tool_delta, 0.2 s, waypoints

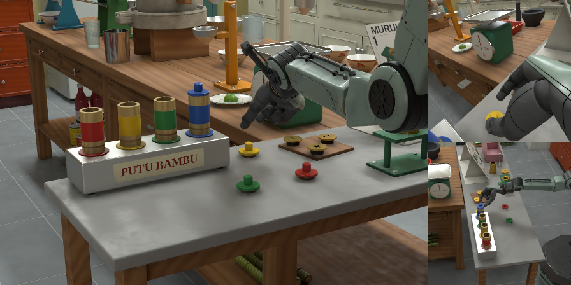R 80 426 1504, -53 74 42, 62 1 78, 22, tips 20 28 149, 20 85 150, 8 52 89, -13 48 79. Camera 520, -1 30 95, 100 2 0

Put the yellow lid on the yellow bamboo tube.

R485512518500501500499t500500500i500499500m500500500r500500500
